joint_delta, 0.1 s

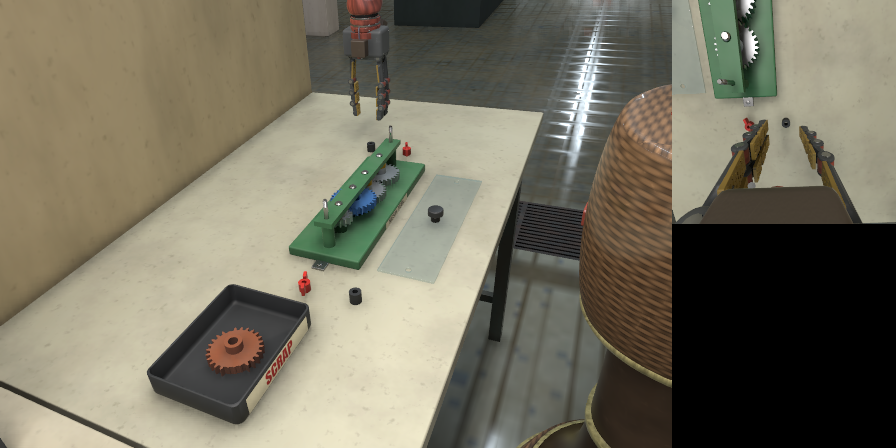R joints 14 47 21 65 1 46 -115, 731 -167 116, 0 1 -100, 98 18 0, 50. Torso joints 351. Base. Camera 83 808 571, 52 -65 -55, -81 -58 -8

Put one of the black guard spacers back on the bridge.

R506546503470497476496500 B500500500
